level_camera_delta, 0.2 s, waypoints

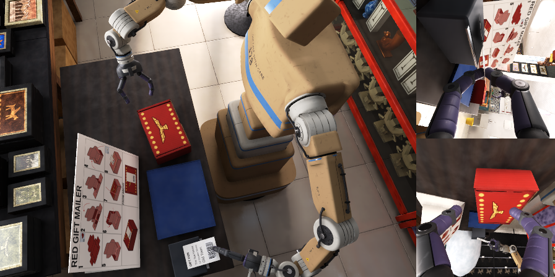R -229 1047 625, 21 85 -49, 92 0 40, 78, tips 0 -47 146, 0 48 147. L 74 1086 62, -94 14 32, -17 -98 -5, 0, tips 0 5 146, 0 -7 146. Base. Camera 1191, 4 92 39, 100 -4 0

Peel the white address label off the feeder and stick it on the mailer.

R500501501500499500499t500500500i500499500 L510465520505500482500t500488494i500517491 B500501500
